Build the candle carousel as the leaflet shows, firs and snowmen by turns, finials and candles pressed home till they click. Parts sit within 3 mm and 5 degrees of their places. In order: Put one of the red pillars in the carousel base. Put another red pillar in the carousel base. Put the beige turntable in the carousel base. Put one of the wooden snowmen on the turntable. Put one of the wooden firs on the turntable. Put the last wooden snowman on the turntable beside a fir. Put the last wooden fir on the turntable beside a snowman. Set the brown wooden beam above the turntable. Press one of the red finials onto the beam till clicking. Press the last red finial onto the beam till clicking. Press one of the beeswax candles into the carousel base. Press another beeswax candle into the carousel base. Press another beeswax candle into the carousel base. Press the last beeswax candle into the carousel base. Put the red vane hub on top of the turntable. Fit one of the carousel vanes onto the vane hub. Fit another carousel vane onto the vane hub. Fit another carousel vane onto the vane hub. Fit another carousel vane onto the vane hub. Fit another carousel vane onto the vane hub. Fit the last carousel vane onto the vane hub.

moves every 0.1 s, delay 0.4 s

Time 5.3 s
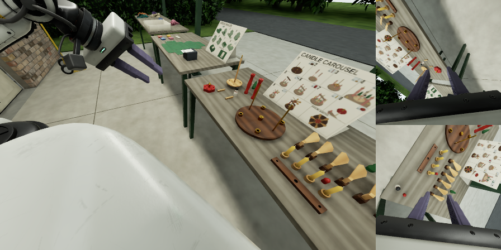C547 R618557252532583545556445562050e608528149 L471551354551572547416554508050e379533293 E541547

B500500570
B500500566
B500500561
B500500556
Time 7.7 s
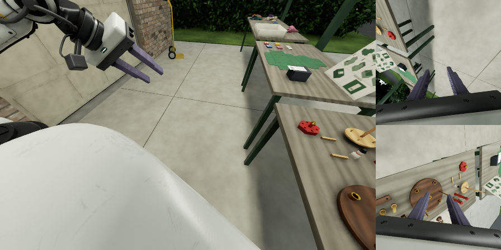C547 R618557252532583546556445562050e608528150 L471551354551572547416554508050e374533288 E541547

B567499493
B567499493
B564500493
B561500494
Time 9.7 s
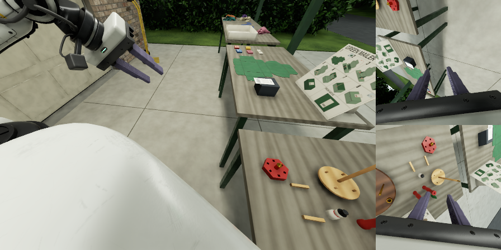C547 R618557252532583546556445562050e611528154 L471551354551573546416554508050e375533289 E541547

B500500434
R500500500 B500500429
R500500499 L501500500 B500500426
B500500424
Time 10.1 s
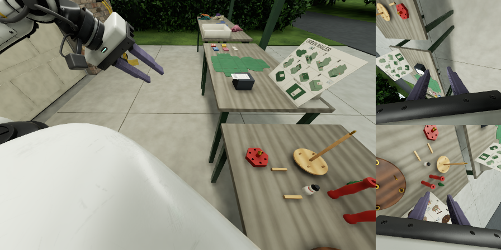C547 R618557252532583546556445562050e612529155 L472551354551573546416554509050e375533288 E541547

B500500422
B500500421
B500500421
B500500423
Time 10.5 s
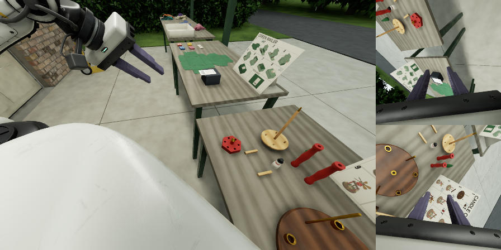C547 R618557251532583546556445562050e612529156 L472551354551573546416554509050e374533287 E541547

B500500426
B500500429
B500500433
B500500439
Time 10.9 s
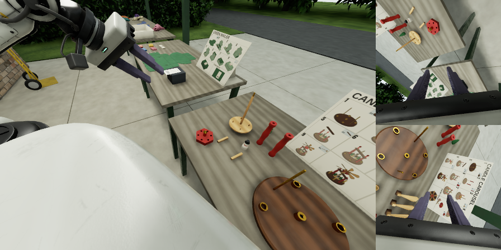C547 R618557251532583546556445562050e612529156 L472551354551573546416554509050e374533288 E541547

L499500500 B500500445
R500500501 B500500452
B500500460
B500500468
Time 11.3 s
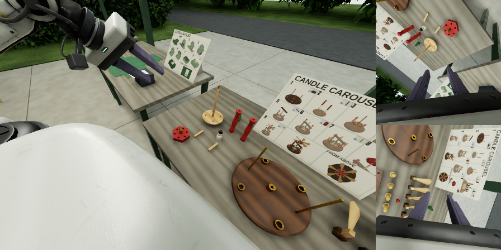C547 R618557251532583546556445562050e611529155 L472551354551573546416554509050e375533288 E541547

B500500476
L499500500 B500500485
R499500501 B500500494
L499500500
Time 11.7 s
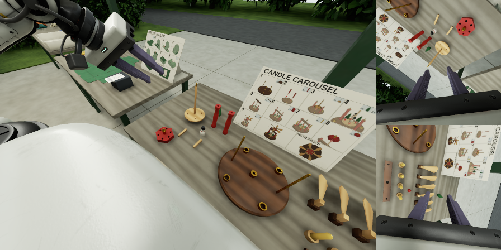C547 R618557251532583546556445562050e611529154 L472551354551573546416554509050e376533289 E541547

hold
hold
hold
E493501
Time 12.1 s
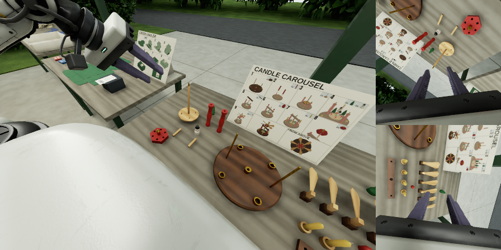C547 R618557252532583546556445562050e610529152 L471551354551573546416554509050e376533290 E541547

E472503
E440506
E408509
E384511
E376511
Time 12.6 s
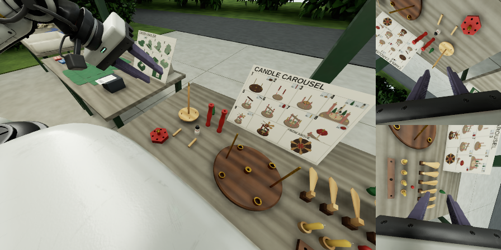C548 R618557252531583546555445562050e611528153 L471551354551573546416554508050e376533289 E540547

E385511
E410508
E446505
hold
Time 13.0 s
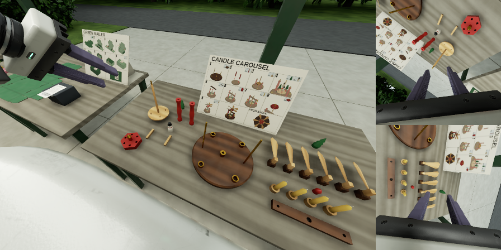C549 R604556291514583554531445577050e630528195 L431551338532573561418554480050e363532245 E521549

hold
hold
hold
hold
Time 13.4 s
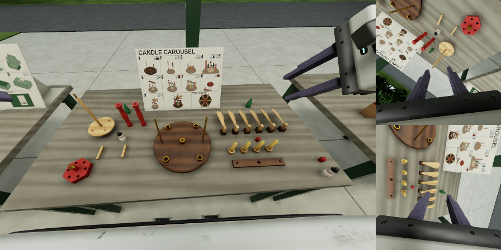C552 R569555330491583555496445583050e633527254 L393550300504573569434554447050e370531188 E496551

hold
L504498506497497497500
L508498513493494493500
L513506523489490488500
L518514531485487484500
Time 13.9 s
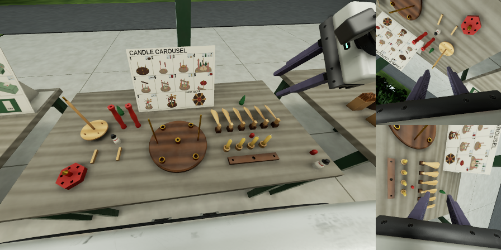C552 R566555332489583554494445583050e633527258 L391550297502573569436554445050e371531184 E494552

L522521537482484483500
L524526541480483484500
L526529543480483486500e509517586
L527531543480484487500
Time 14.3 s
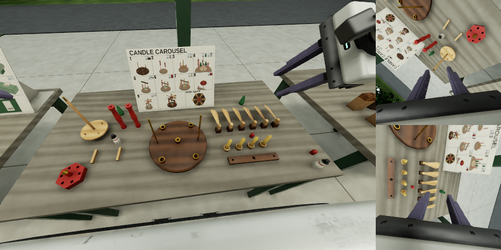C552 R566555332489583554494445583050e632527258 L395551304505580559451554432050e365530199 E494552

L527532543481485489500
L526534542482486491500
L524534539484488493500
L521534536486490494500
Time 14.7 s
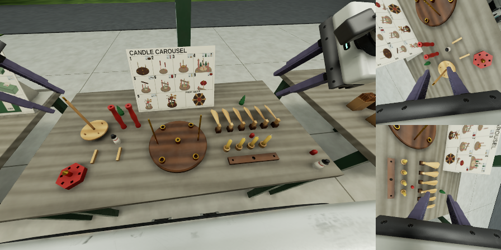C552 R566555332489583554494445583050e633527258 L406563322515593534483536408050e364538238 E494552

L516530527490493496500
L509523517494496498500
L504513508498498499500
L501504503
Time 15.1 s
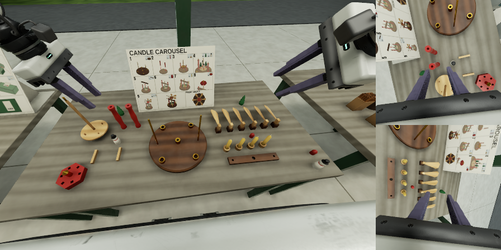C552 R566556332489583554494445583050e633527258 L417578340523597510505509401050e377543266 E494552

hold
hold
hold
hold
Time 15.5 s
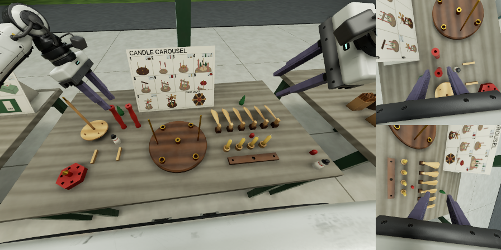C552 R566556332489583554494445583050e633527258 L421587346526597502511499401050e385545276 E494552

L499508500
L499517500
L499523501
L499524500
L500519500
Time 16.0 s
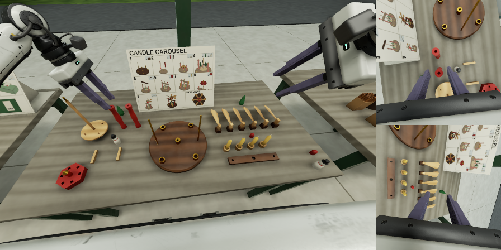C552 R566556332489583554494445583050e633527258 L421587346526597503511500401050e385545275 E494552

L500511500500500500460
L500505500500500500460
L500503500500500500460
hold
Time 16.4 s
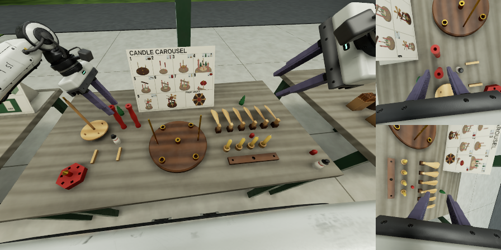C552 R566556332489583554494445583050e633527258 L420596346526597503511500401050e384549274 E494552

L500500500500500500463
hold
hold
hold
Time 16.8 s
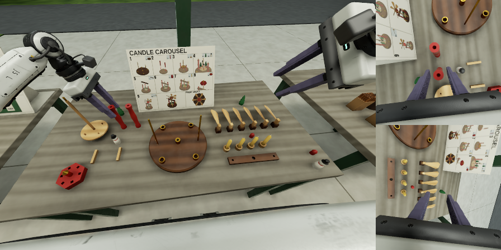C552 R566556332489583554494445583050e633527258 L420599346526597503511500401037e384550273 E494552

hold
L500489500
L500478500
L501474500
L502473499
L509468495500497500500
